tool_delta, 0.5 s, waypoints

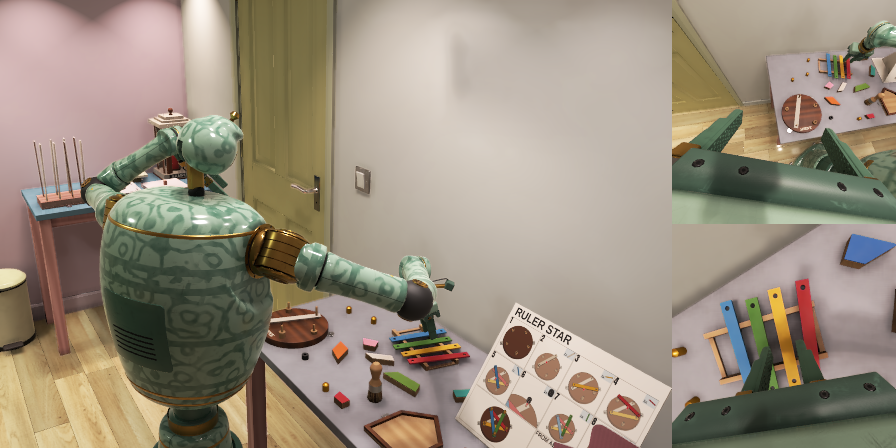R 285 887 1550, 27 96 9, 30 0 -95, 33. L -324 535 1747, 64 75 19, 22 6 -97, 110. Base. Camera 970, 1 34 94, 100 -2 0

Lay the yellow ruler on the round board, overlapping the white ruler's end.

R500500557500500500500 L500500500 B500500500
